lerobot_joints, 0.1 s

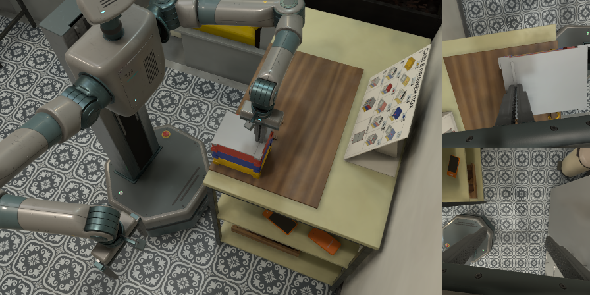R joints -7 114 10 114 112 -82 26, 442 -510 261, 0 0 -100, 0 -100 0, 128. L joints 97 24 -90 105 -83 91 0, 559 52 180, 0 0 -100, -99 -15 0, 5. Torso joints 667. Base. Camera 881 -627 1439, -29 40 -87, 85 52 -4
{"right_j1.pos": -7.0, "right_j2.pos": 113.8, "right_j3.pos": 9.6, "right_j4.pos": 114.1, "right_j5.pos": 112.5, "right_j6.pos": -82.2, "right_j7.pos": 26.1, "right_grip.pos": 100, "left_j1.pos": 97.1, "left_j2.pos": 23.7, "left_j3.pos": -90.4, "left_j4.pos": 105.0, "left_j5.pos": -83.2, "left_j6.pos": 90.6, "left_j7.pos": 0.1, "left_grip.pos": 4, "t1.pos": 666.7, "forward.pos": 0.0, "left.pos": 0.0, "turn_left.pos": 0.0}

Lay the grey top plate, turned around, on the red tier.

{"right_j1.pos": -7.0, "right_j2.pos": 113.8, "right_j3.pos": 9.7, "right_j4.pos": 114.1, "right_j5.pos": 112.5, "right_j6.pos": -82.2, "right_j7.pos": 26.0, "right_grip.pos": 100, "left_j1.pos": 97.1, "left_j2.pos": 23.8, "left_j3.pos": -90.4, "left_j4.pos": 105.1, "left_j5.pos": -83.2, "left_j6.pos": 90.6, "left_j7.pos": 0.1, "left_grip.pos": 14, "t1.pos": 666.6, "forward.pos": 0.0, "left.pos": 0.0, "turn_left.pos": 0.0}
